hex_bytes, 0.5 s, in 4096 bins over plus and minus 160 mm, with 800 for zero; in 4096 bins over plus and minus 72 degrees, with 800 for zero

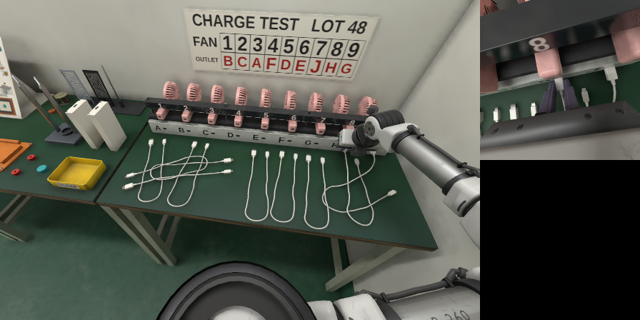R 362 523 511, 7 86 50, 99 0 -15, 15. Base. Camera 1342, 0 75 66, 100 0 0

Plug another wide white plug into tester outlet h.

8147FF801800800800BAC800800800
